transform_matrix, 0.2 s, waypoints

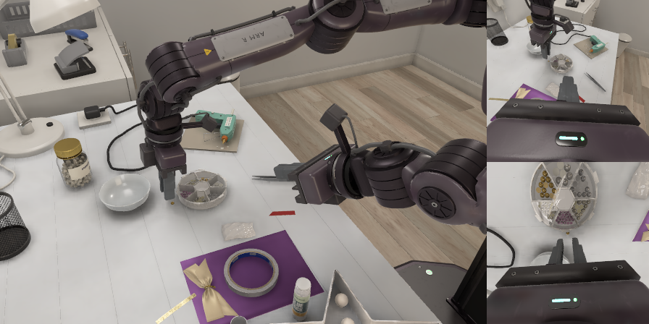R 690 -307 40, 9 1 -100, -7 100 0, 17. L 521 -134 163, 31 -82 -49, -94 -35 -1, 0. Camera 776 309 573, -30 -73 -61, -92 39 -1
right matrix: -0.994 -0.067 0.088 0.690 -0.067 0.998 0.011 -0.307 -0.088 0.005 -0.996 0.040; gripper: 0.017
left matrix: 0.163 -0.938 0.305 0.521 -0.457 -0.346 -0.819 -0.134 0.874 -0.006 -0.485 0.163; gripper: 0.000

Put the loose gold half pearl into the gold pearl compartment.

right matrix: -0.993 -0.076 0.090 0.690 -0.076 0.997 0.005 -0.306 -0.091 -0.002 -0.996 0.028
left matrix: 0.163 -0.938 0.306 0.521 -0.457 -0.346 -0.819 -0.134 0.874 -0.006 -0.485 0.163
